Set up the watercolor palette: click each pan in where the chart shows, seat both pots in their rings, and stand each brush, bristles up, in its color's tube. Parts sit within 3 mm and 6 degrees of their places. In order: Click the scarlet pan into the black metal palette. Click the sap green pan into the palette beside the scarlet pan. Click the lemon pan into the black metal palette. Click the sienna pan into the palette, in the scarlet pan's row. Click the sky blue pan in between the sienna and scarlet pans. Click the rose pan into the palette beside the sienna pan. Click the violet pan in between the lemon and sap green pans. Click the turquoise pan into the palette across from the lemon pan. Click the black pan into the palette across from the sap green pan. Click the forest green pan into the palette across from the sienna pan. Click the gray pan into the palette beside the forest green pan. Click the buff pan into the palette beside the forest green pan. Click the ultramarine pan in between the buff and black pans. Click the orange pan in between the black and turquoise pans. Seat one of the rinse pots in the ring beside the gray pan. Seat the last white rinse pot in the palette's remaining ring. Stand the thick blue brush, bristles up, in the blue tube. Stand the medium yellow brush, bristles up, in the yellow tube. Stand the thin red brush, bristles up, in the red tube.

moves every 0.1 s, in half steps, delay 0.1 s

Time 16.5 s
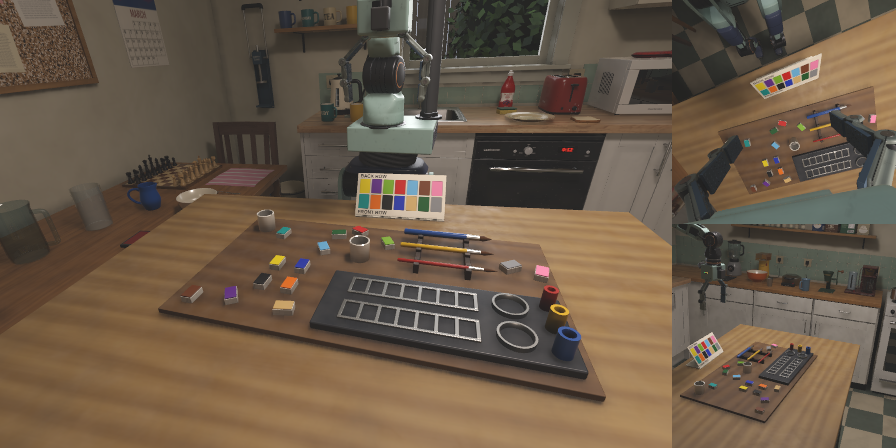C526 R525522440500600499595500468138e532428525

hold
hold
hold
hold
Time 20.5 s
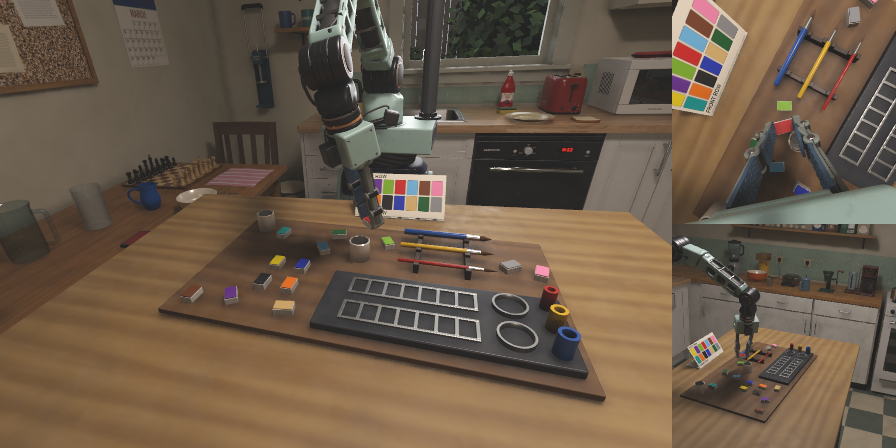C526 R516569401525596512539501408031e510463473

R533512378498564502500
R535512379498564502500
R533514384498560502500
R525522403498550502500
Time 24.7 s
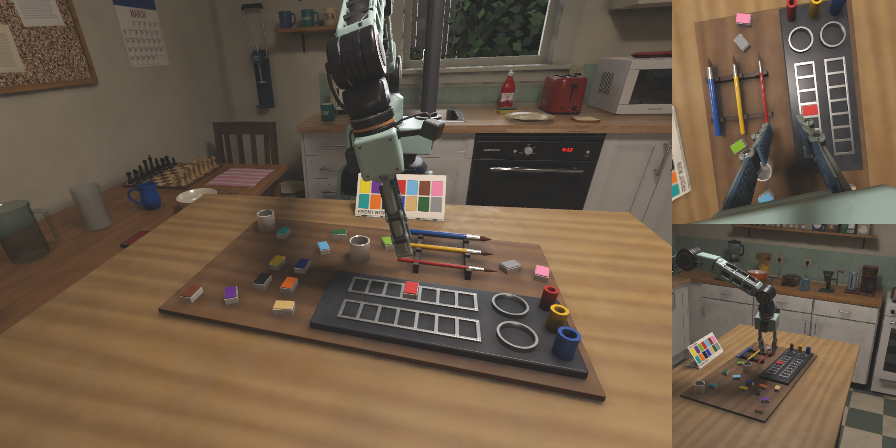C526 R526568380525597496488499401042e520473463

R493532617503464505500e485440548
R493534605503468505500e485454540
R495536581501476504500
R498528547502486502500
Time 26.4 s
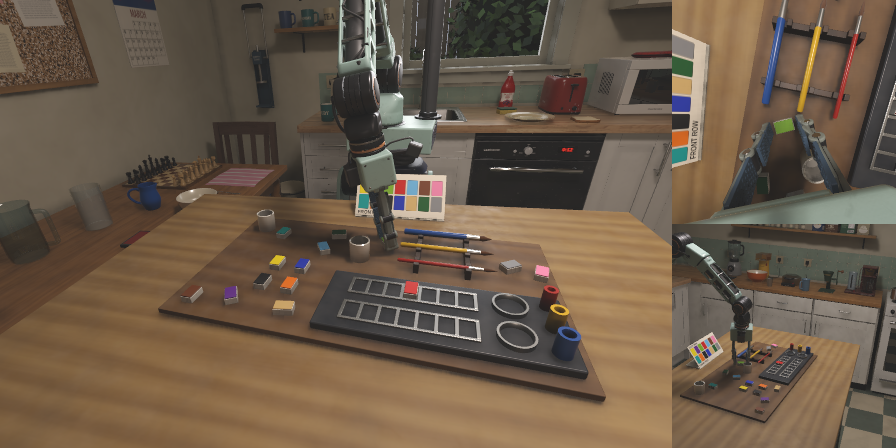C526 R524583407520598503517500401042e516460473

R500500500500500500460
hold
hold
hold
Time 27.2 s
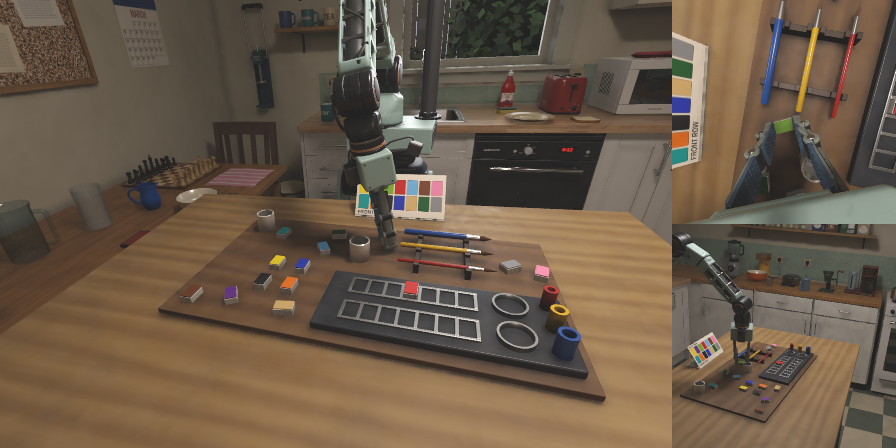C526 R524581406520598503515500401031e516460473

R493466410502528500500
R492474398500532500500
R492478396498534500500
R492484396498534502500
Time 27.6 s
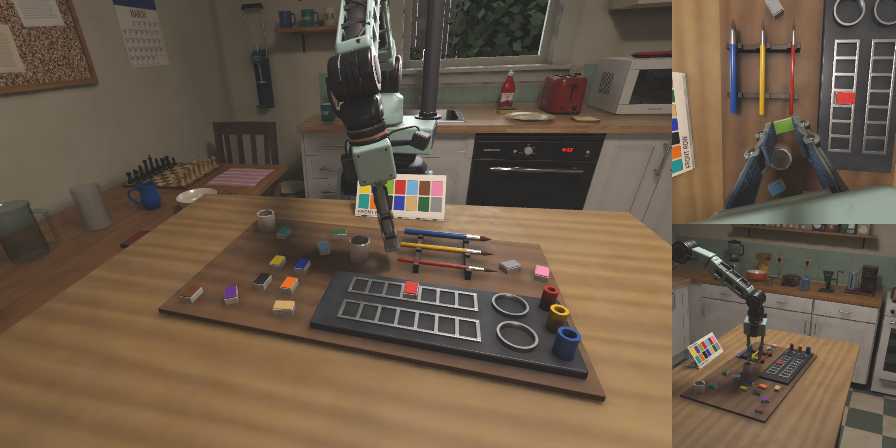C526 R523573389521598500496501400031e519468467

R492492398498532502500
R495510421498524502500
R495522450496516499500
R497518475496508499500
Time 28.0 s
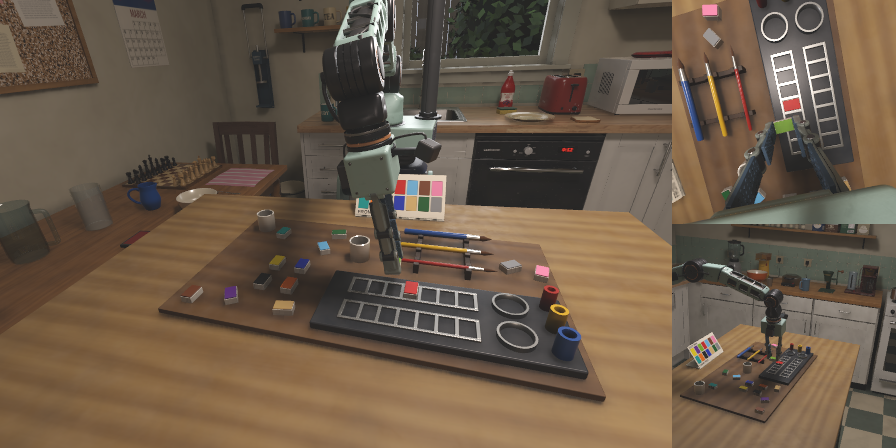C526 R521572369520598496474502403031e521487457

R498506491
hold
hold
R498510500
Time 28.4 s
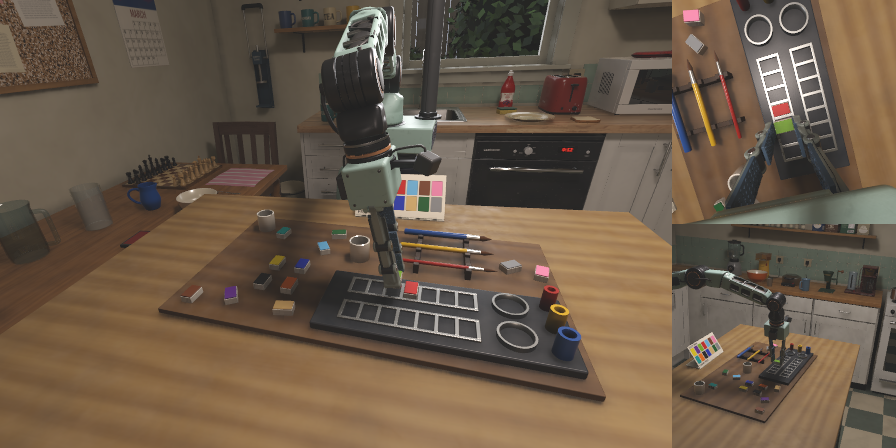C526 R521574365520598494471500404031e521491455

R498518500
R498520500
R500516500
R500514500
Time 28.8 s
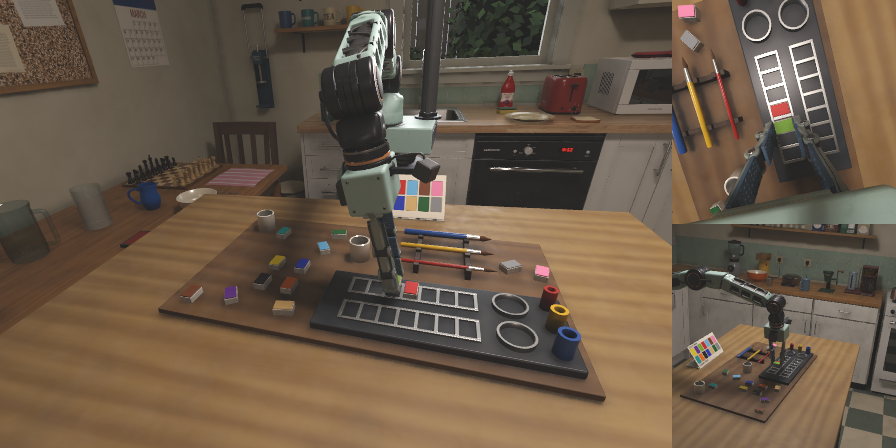C526 R521577365520598494471500404031e520493455

R500516500
R500528500
R500544500
R500546500
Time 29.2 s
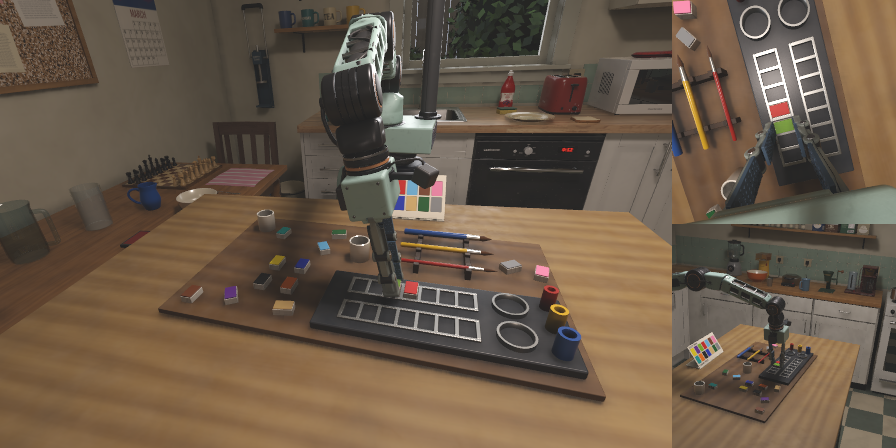C526 R521579365520598493471499404031e520494454

R500542500
R500520500
R500498500
R500492500
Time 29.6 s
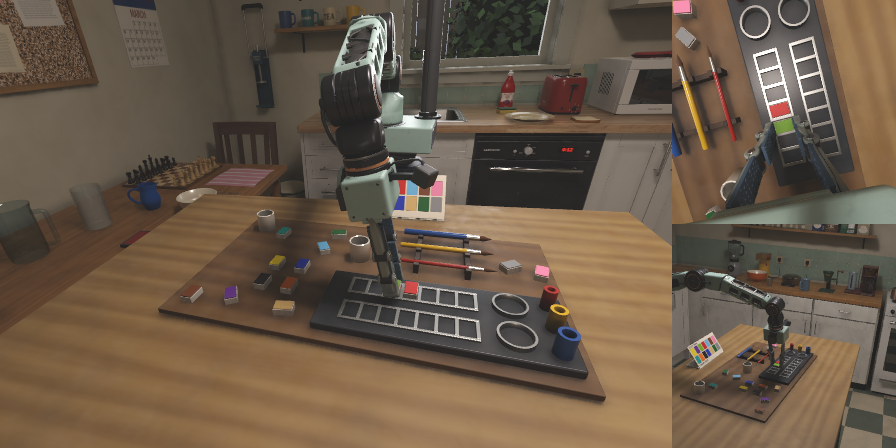C526 R521579365520598493471500404031e520494454

hold
hold
R500492500500500500511
hold
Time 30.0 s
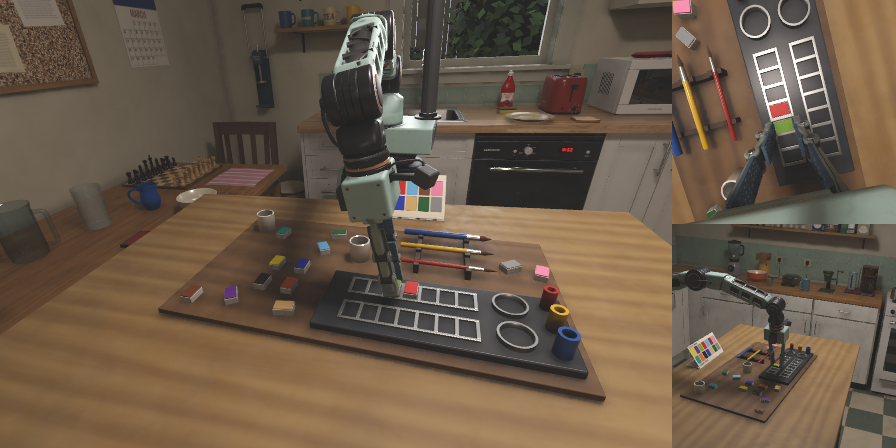C526 R521579365520598494471500404031e520493455

hold
hold
R490494506
R472478516502500502500
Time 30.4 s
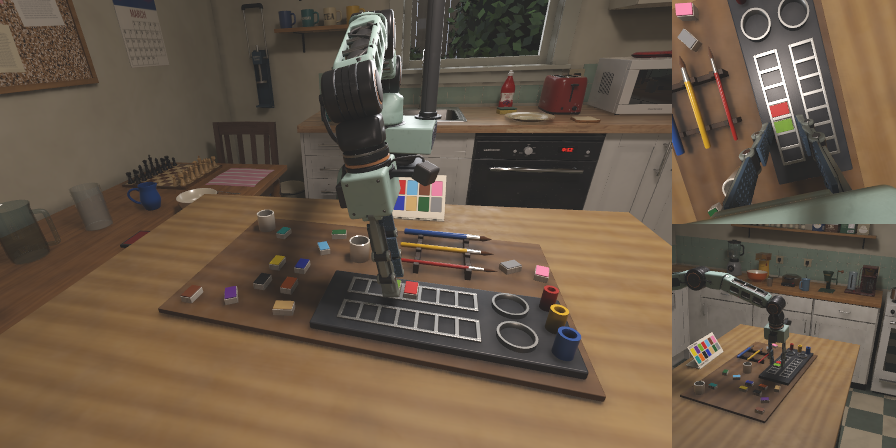C526 R521578365520598494471500404042e520493455

R447472529501500504500
R423480543503500507500
R407494551503500507500
R403500552503500507500
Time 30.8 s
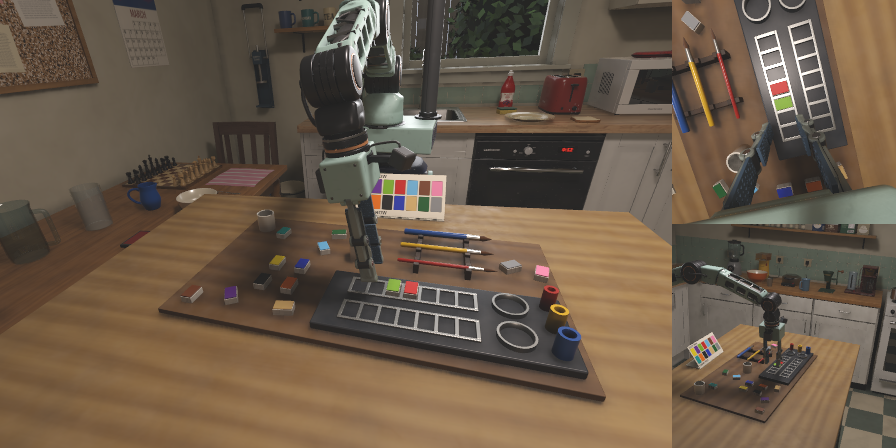C526 R510573371517598495471500404042e517485458

R403502552503500507500
R407502551503500507500
R405504553505500507500
R403504552504500509500
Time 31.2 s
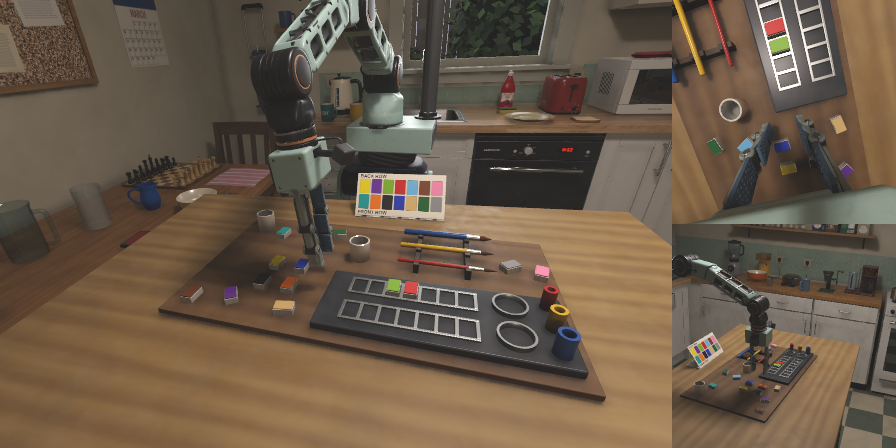C526 R489574382513599496471500404042e509478464

R416510545503500507500
R437518535501500504500e470498516
R460518522501500504500e479502510
R484510509
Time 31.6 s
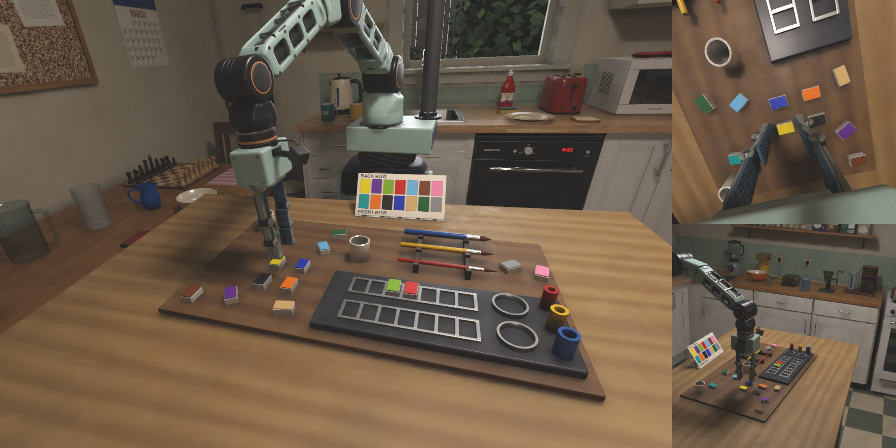C526 R471576392508600498471500404042e502476468

hold
hold
hold
R500510498
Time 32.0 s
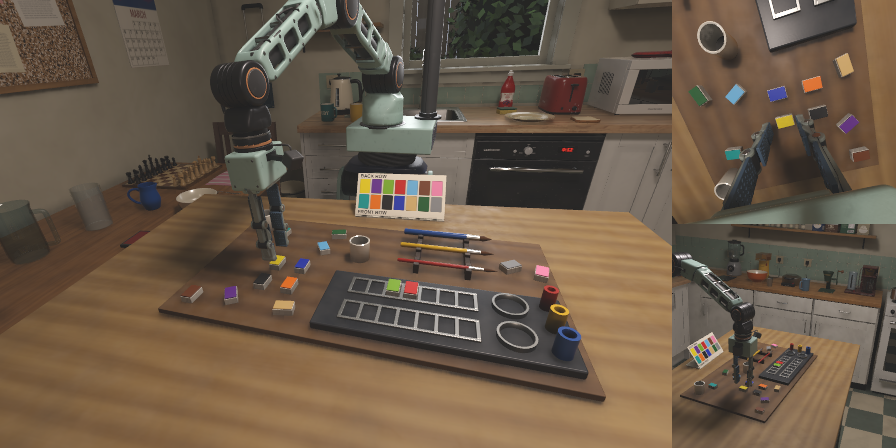C526 R469577393507600498471500404042e501477468

R501520496
R500528498
R500524500
R500514500
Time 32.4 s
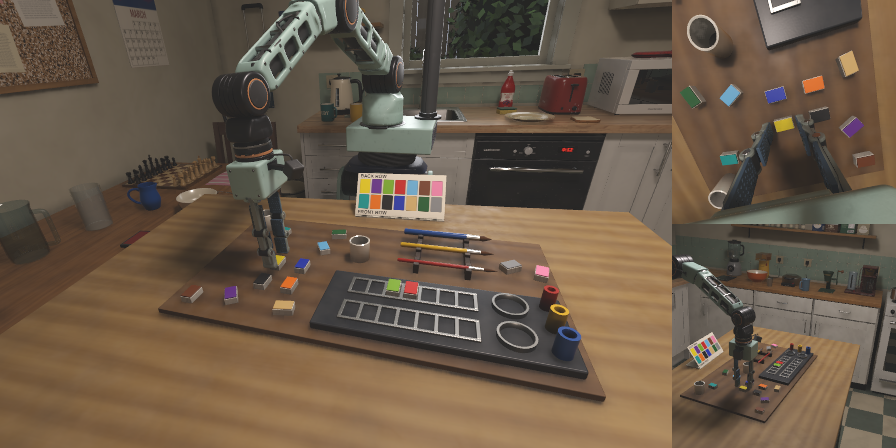C526 R469582393507600498471500404042e500479467

R500506500
hold
R500500500500500500460
R500500500500500500460
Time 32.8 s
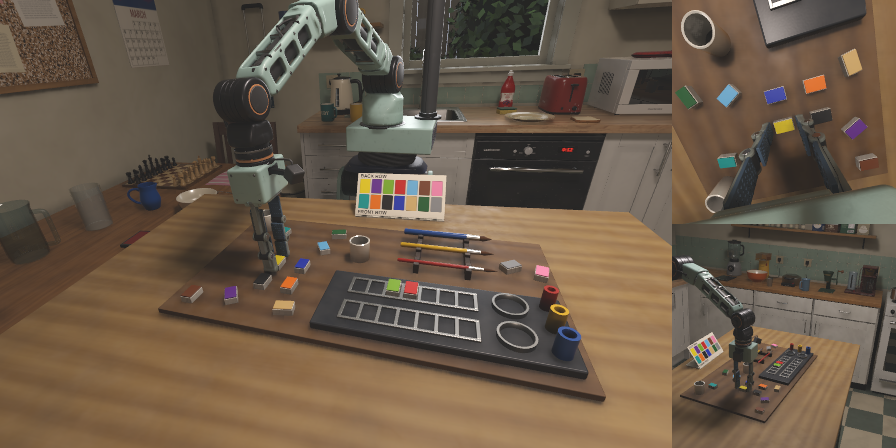C526 R469583393507600498471500404042e500480467

R500500500500500500460
hold
hold
hold
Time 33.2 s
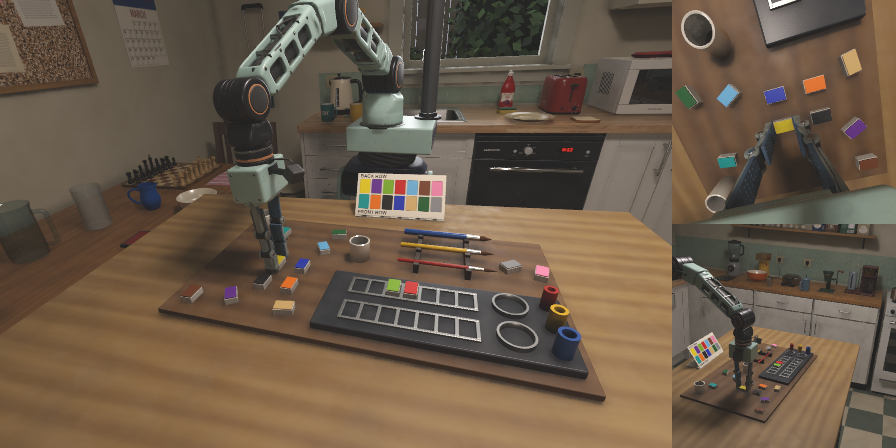C526 R469583393507600498471500404031e500480467

R502498498
R517482489
R536464477
R561464464
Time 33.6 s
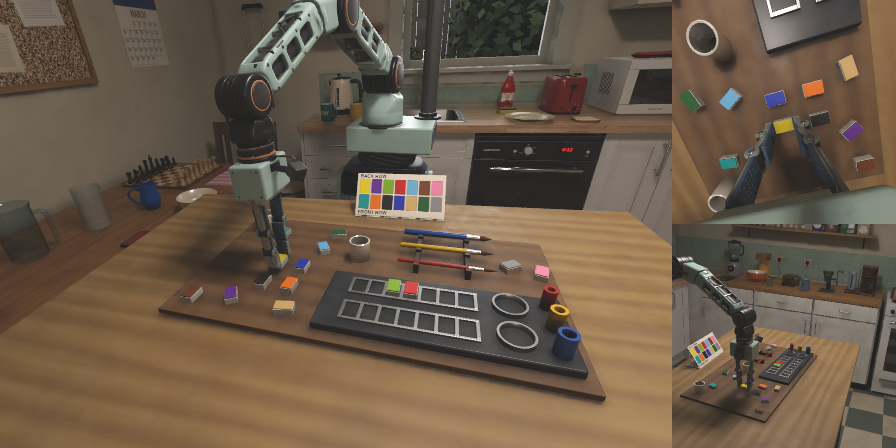C526 R471580391507600498471500404031e501479466

R580474452
R588482445
R592484442
R590488444
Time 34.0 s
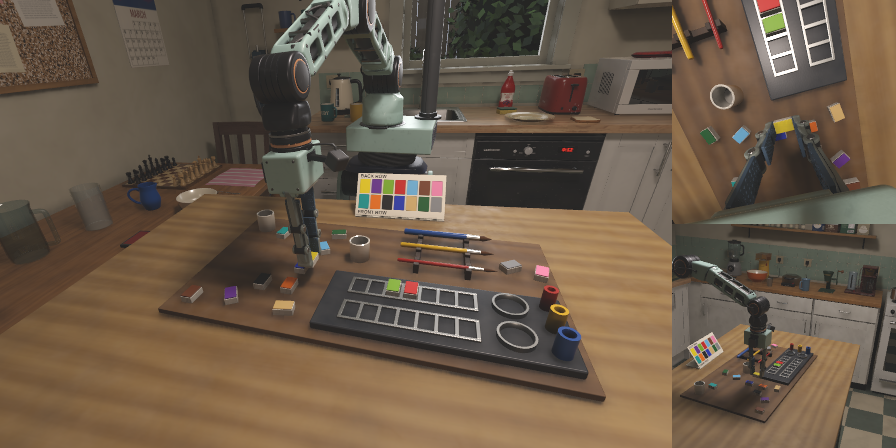C526 R489574381506600498471500404031e510480463

R587490447
R571502458
R552510468
R524510483
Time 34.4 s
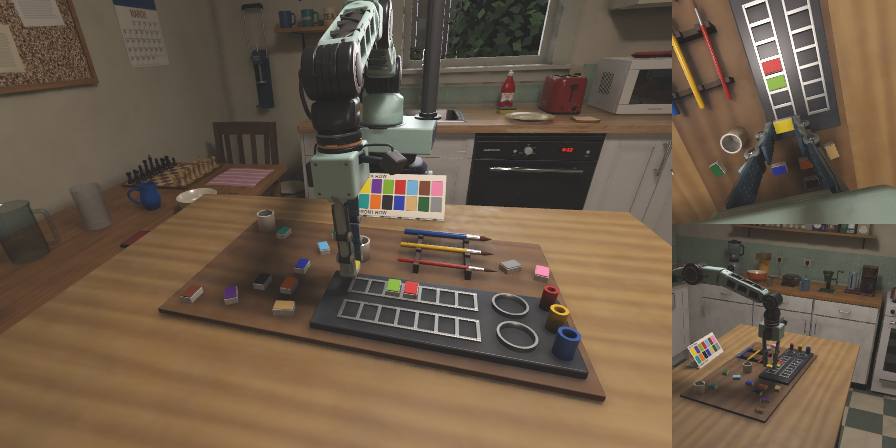C526 R506574371506600498471500404031e519487457

hold
hold
hold
R500512500
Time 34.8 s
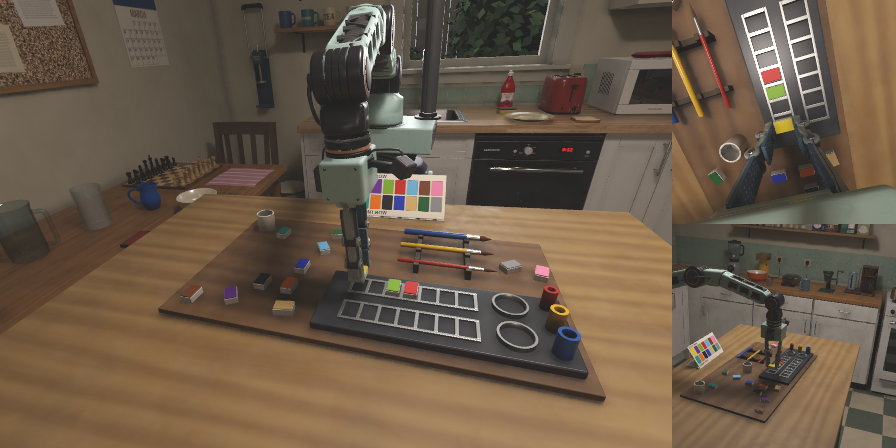C526 R508574369507600498471500404031e520490456

R500522500
R500522500
R500516500
R500514500
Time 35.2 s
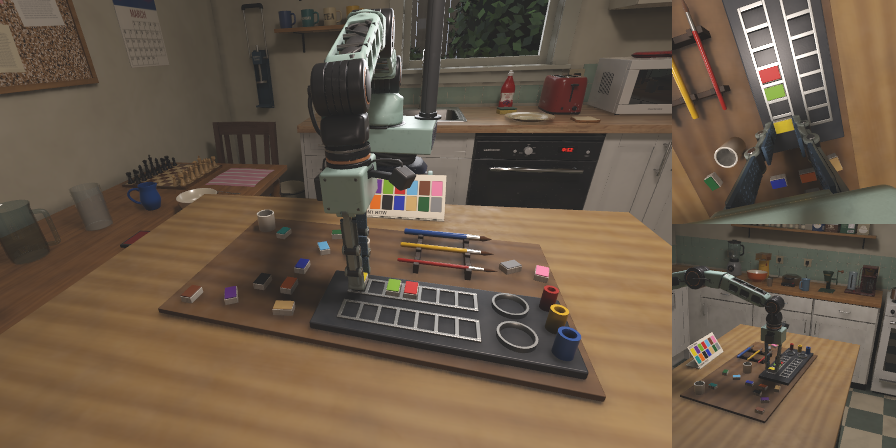C526 R508578369507600498471500404031e520492455

R500516500
R500530502
R500546502
R500550502
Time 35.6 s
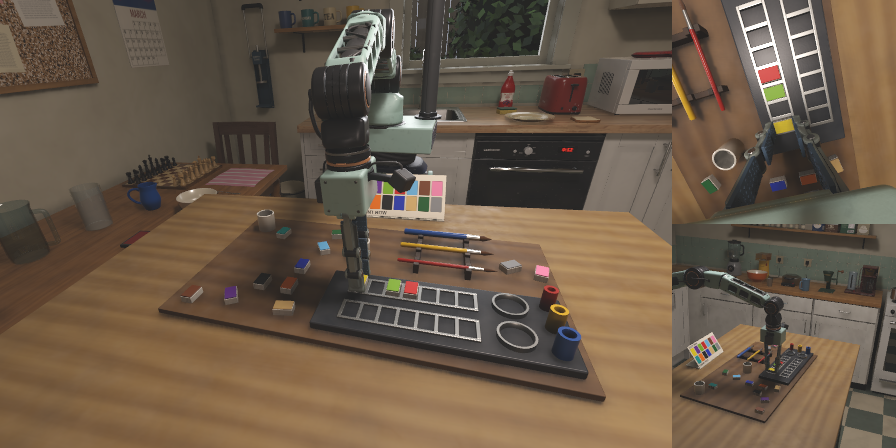C526 R508579369507600497471499404031e520492455

R500544502
R500524502
R500502500
R500496502
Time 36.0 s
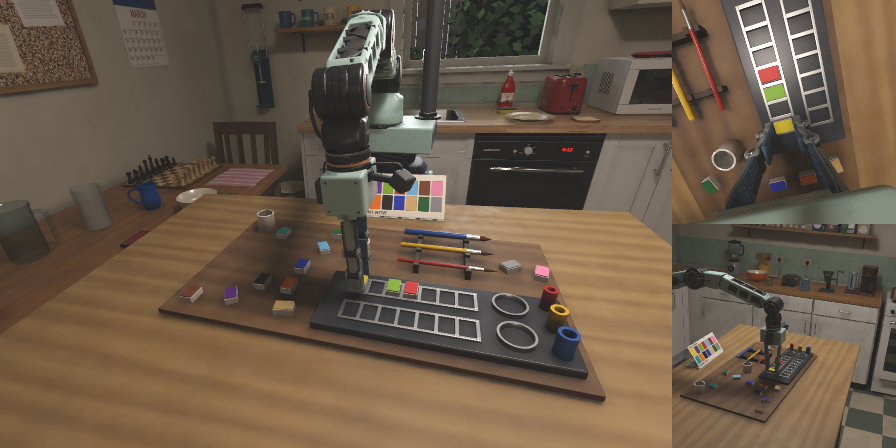C526 R508579369507600497471499404031e520492455

hold
hold
R500496502500500500511
hold
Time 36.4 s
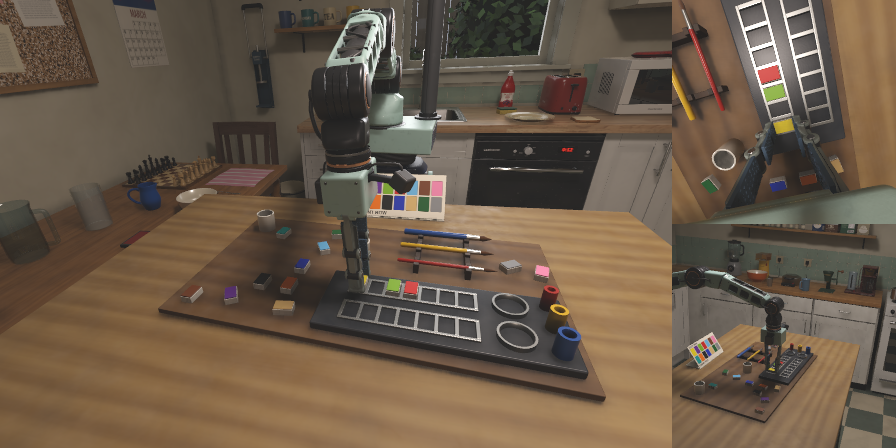C526 R508579369507600498471500404031e520492455

hold
hold
R498498500502498500500
R484478500502490502500
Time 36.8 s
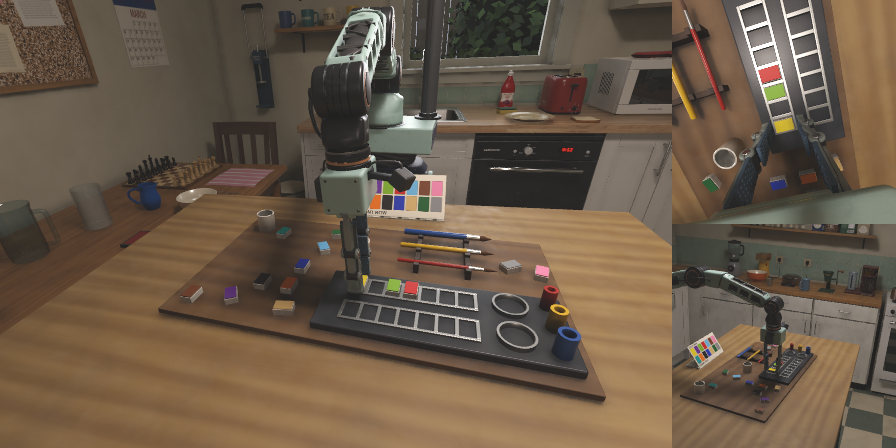C526 R508579369507600498471500404042e520491455

R463458500501478504500
R436462502502462511500
R415482504503448515496
R403498503501440515500
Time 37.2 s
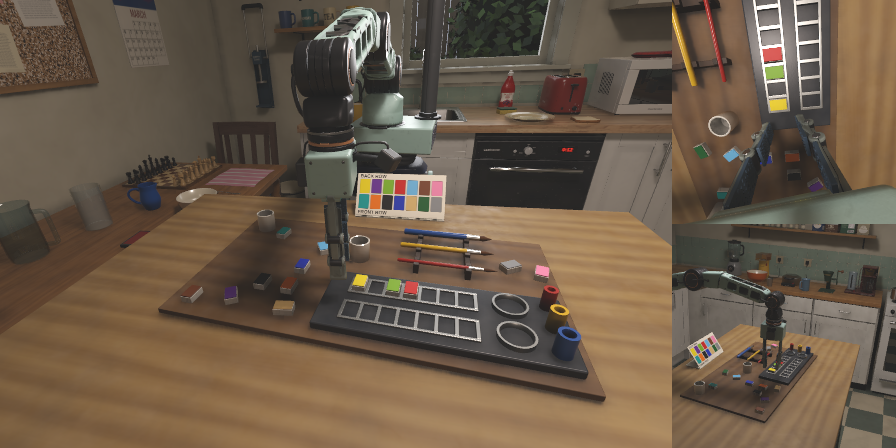C526 R498572370501600500492500400042e518493455

R403504503499440514495
R405504506497440516500
R403504503494440517500
R403504501493440515500
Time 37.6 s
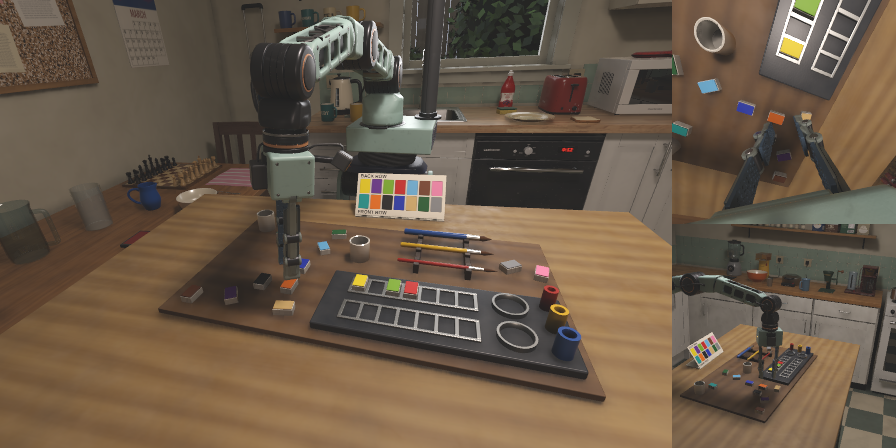C526 R476572371490599496537500407037e511497456

R403504501491440512497
R403504501489440512500
R407504504487440512500
R405506502487440512500
